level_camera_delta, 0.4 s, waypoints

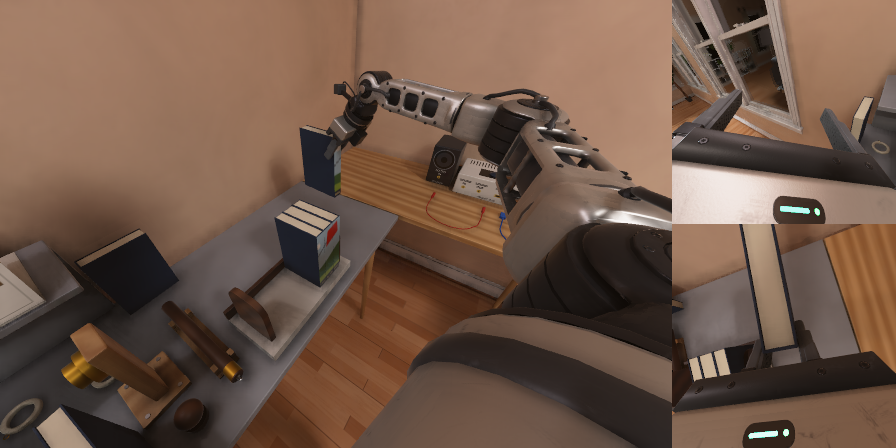R -8 274 641, -43 83 36, 63 -1 78, 31. L -561 212 -386, -99 7 -12, -8 43 90, 110. Base. Head -40 40. Camera 1355, 0 64 76, 100 0 0

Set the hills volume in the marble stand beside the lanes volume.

R485419376500495502469 L500500499
